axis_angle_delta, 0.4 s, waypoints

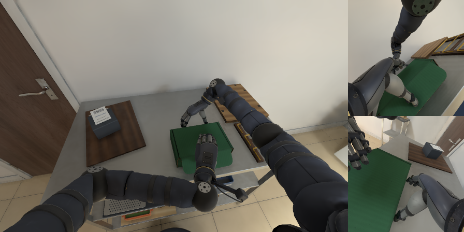R 576 -195 52, -28 0 -96, 1 100 0, 96, tips 15 -12 123, 21 106 124, 4 106 126, -12 107 121, -28 105 102. L 402 -202 93, 53 -23 -81, -75 33 -58, 96, tips 15 13 123, 21 -106 124, 4 -106 126, -12 -106 122, -28 -105 102. Base. Head -9 46. Camera 129 -13 609, 69 -11 -72, -16 -99 0

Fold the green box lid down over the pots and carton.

right position: 0.0 0.0 0.1; rotation: 0.14 -0.41 -0.90 0.7; thumb: 0.0 0.0 0.1; middle: 0.0 0.0 0.0; ring: 0.0 0.0 0.0; little: 0.0 -0.1 0.1
left position: -2.3 -1.6 2.0; rotation: 0.43 0.83 -0.37 11.1; thumb: 0.2 0.2 -0.1; index: 0.0 -0.1 0.0; middle: 0.0 0.0 0.0; ring: 0.0 0.0 0.0; little: 0.0 0.0 0.0
base: 0.0 0.0 0.0
head: 0.1 0.0
